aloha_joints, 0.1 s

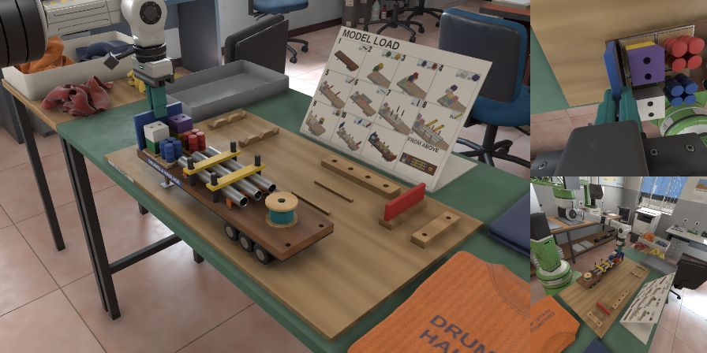R joints -73 75 89 100 -75 -93 -8, 752 161 155, 0 0 -100, -31 -95 0, 9. Torso joints 446. Base. Camera -16 -607 606, 73 46 -51, 52 -85 -2
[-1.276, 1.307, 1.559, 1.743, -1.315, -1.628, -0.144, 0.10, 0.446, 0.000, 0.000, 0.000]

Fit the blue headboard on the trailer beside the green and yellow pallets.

[-1.276, 1.304, 1.562, 1.742, -1.311, -1.625, -0.144, 0.26, 0.445, 0.000, 0.000, 0.000]
